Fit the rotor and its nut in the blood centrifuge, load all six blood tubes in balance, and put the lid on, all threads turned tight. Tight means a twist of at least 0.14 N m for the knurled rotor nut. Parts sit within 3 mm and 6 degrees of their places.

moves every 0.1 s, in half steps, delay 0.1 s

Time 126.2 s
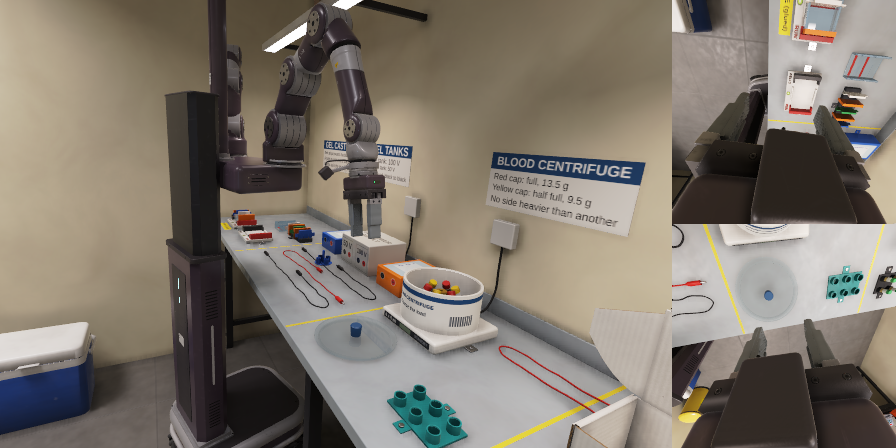C513 R518552444509598485552483416056e492437483 L383545666500600500593500537094e391429629

hold
R500518500503512500500
R499538502506524499500
R498552503508532499500
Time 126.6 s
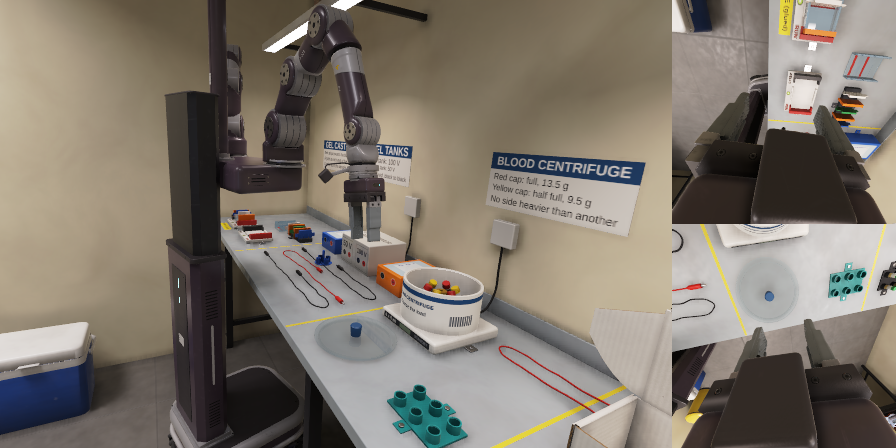C513 R518553444508599486549483414056e492438482 L383544665500600500593500537094e391429629

R496558502508536499500
R497562500508538499500
R499562502508536499500
R498562503507538500500
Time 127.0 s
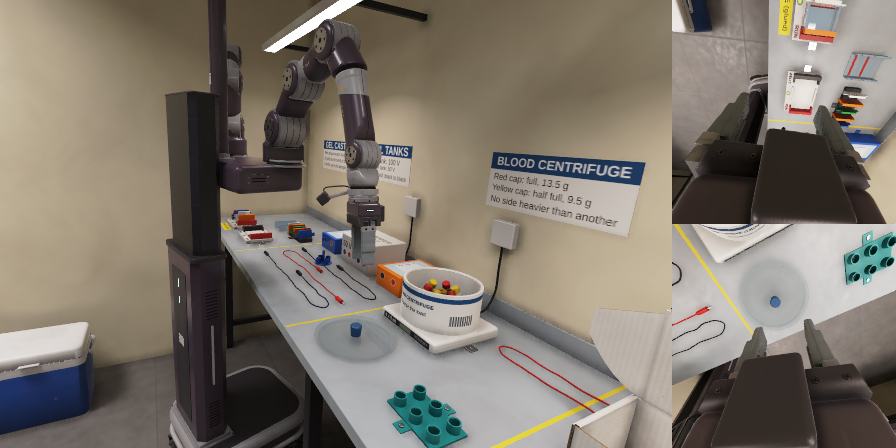C513 R518568444505599491521490403056e497447475 L384544665500600500593500537094e391429629

R496560502507538500500
R496560502507538500500
R498562503507538500500
R498562503506538502500
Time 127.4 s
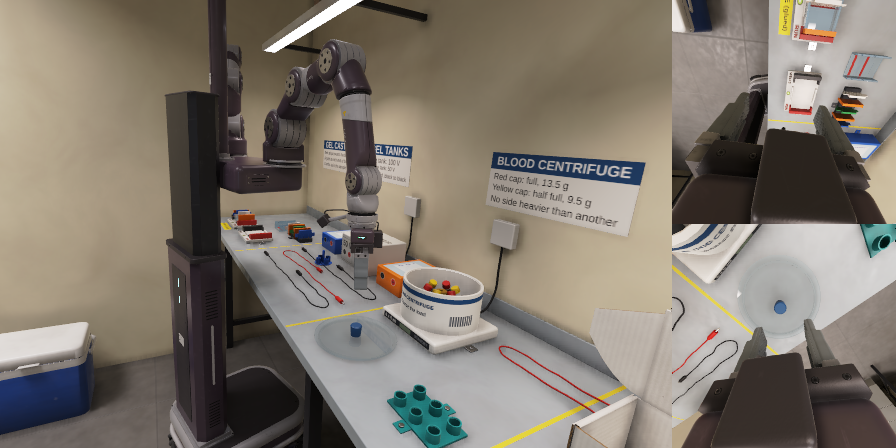C513 R517580444503600495496495400056e500459469 L384544665500600500593500537094e391429629

R498558503506536502500
R498552503504532501500
R496542502503526502500
R499522502502516501500
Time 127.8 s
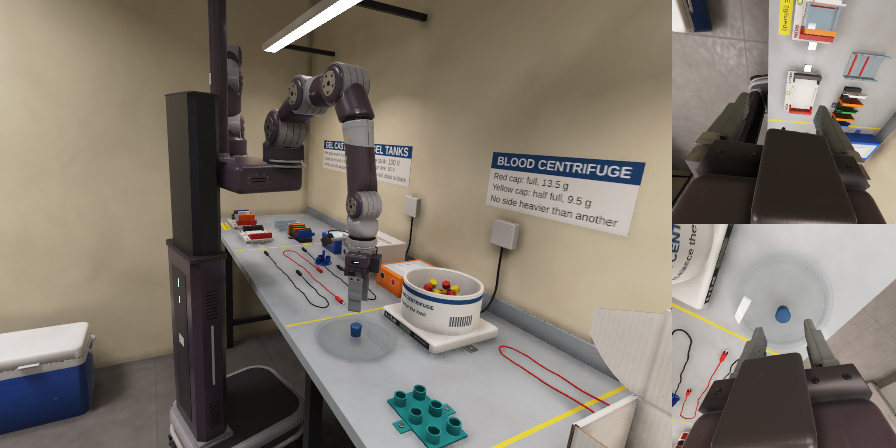C513 R517594444500600500467500405056e503471465 L384544665500600500593500537094e391429629

hold
hold
R499498502
hold
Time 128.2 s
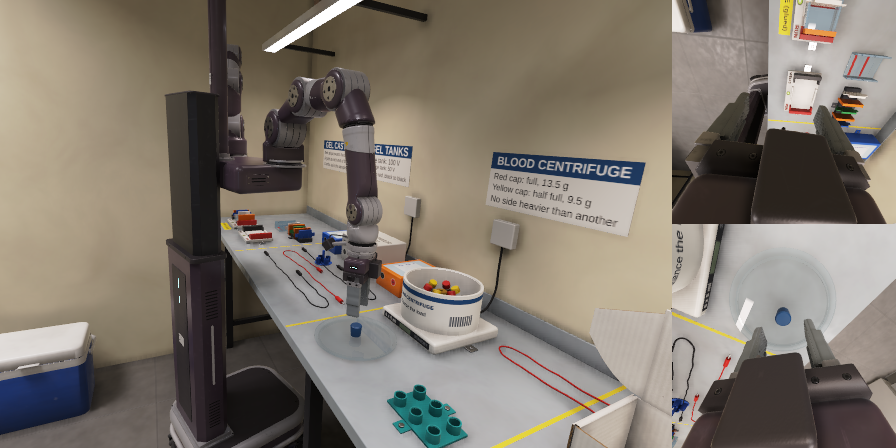C513 R517596444500600500463500407056e503474464 L384544665500600500593500537094e391429629

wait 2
R500530503
R499562504
R499568504
R499556502
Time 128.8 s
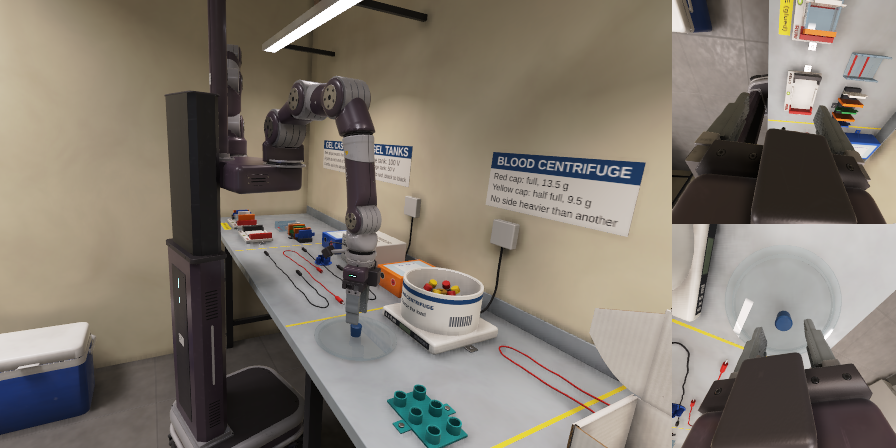C513 R517601444500600500463500407056e504480463 L383544666500600500593500537094e391429629

R499532502
hold
hold
R499498502500500500460
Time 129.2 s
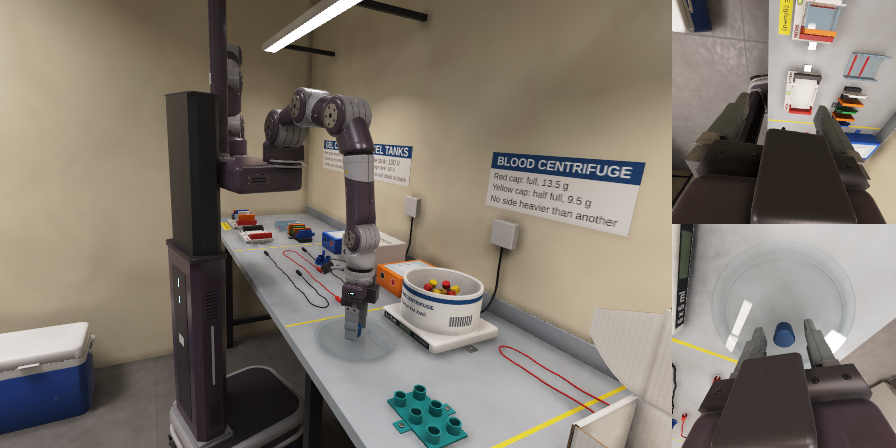C513 R517611444500600500463500407056e505488462 L384544665500600500593500537094e391429629

R500498500500500500460
R500498500500500500462
hold
hold
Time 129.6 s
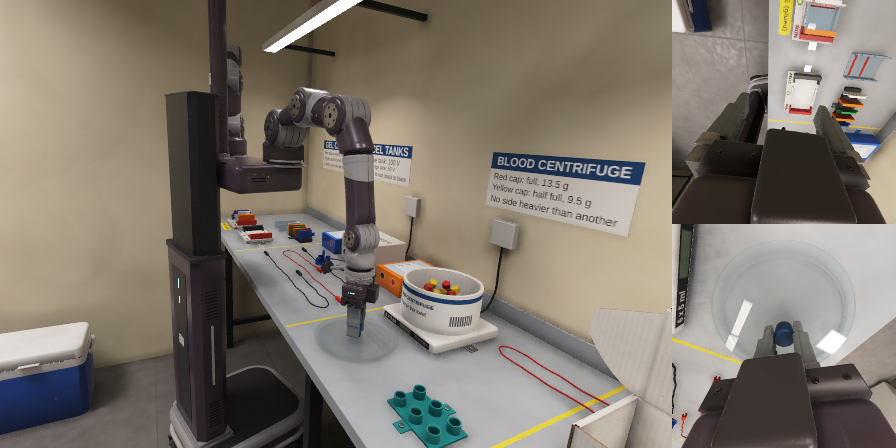C513 R517611444500600500463500407027e505488462 L384544665500600500593500537094e391429629

hold
R500464503
R500430503
R500404500
R499392502500500500500
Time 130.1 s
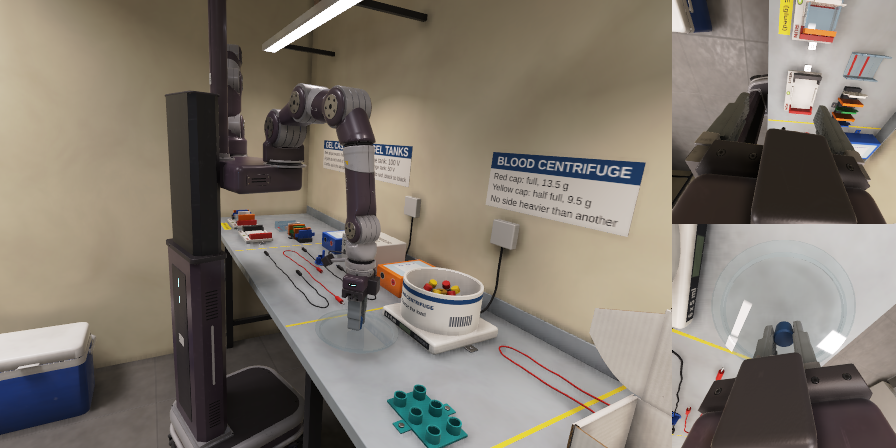C513 R517604444500600500463500407027e504481463 L384544665500600500593500537094e391429629

R505388504
R514392508500496500500
R541408516500490500500
R568428526502484501500
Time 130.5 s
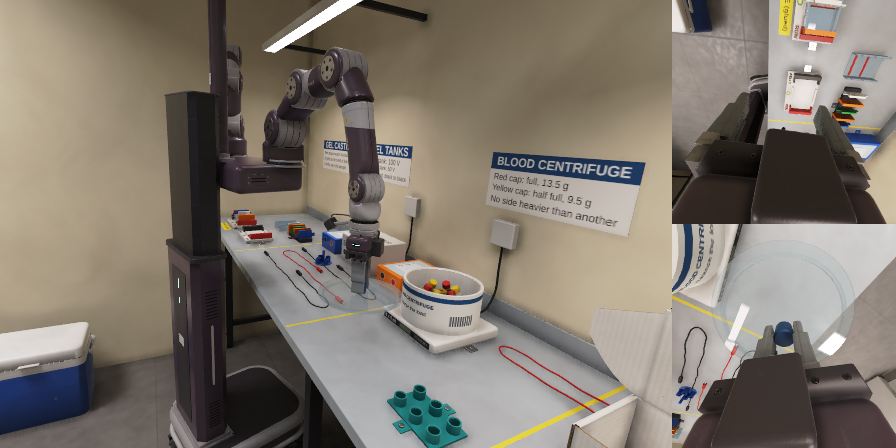C513 R518581445500600499464499407027e501461469 L383544665500600500593500537094e391429629

R588452536502478501500
R599470538500476500500
R604478541498476499500
R603480540500476497500
